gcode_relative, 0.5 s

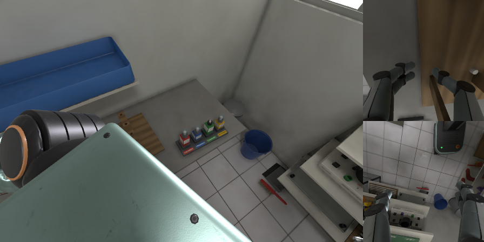R 373 -404 368, 0 0 -100, 0 100 0, 126, tips 0 -75 146, 12 74 147, -12 74 147. L 166 437 47, 12 7 -99, 35 93 11, 34, tips 0 26 145, 12 -25 146, -12 -25 146. Base. Head 40 55. Camera 105 45 875, 44 37 -82, 64 -77 0

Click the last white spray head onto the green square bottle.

T1 G91 G1 X0.9 Y0.8 Z0.0
T2 G91 G1 X44.0 Y110.1 Z8.0 A-3.8 B-2.0 C0.3 S33.8
